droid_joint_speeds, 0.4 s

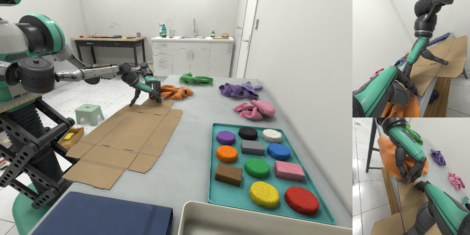R joints 77 -15 -86 51 49 -56 31, 528 234 829, 0 -8 -100, 76 65 -5, 96, tips 15 -31 112, 21 124 112, 3 123 112, -13 125 109, -29 119 90. L joints 22 32 10 77 90 -77 -62, 537 315 844, 18 -47 -86, -62 62 -47, 0, tips 8 -45 121, 21 -45 124, 5 -55 130, -12 -44 120, -27 -49 109. Torso joints 242. Base. Camera 879 -609 1228, -18 86 -47, 98 21 0

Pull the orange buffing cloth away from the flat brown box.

[0.00, 0.01, 0.00, 0.03, -0.01, -0.01, 0.02, 0.00, 0.000, 0.000, 0.000, 0.000, 0.000, 0.000, 0.003, 0.003, 0.002, 0.000, 0.000, 0.000, 0.000, 0.000, 0.000, -0.01, 0.02, 0.01, 0.08, 0.00, -0.01, 0.07, 1.00, 0.000, 0.000, 0.000, 0.000, 0.000, 0.000, 0.000, 0.000, 0.000, 0.000, 0.000, 0.000, 0.000, 0.000, 0.000, 0.000, 0.000, 0.000, 0.000]
